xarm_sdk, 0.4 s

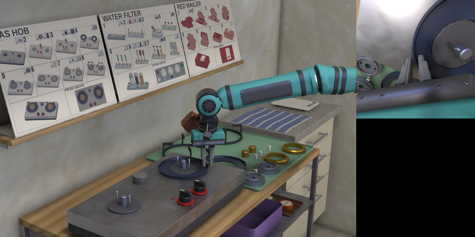R 715 386 100, 0 0 -100, 77 64 0, 14. Camera -75 1906 831, 49 -81 -31, -86 -51 0
arm.set_servo_cartesian([714.8, 385.5, 99.6, 180.0, 0.0, 129.5])
arm.set_gripper_position(108)

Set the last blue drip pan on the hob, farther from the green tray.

arm.set_servo_cartesian([710.6, 359.6, 119.7, 179.9, 0.0, 129.5])
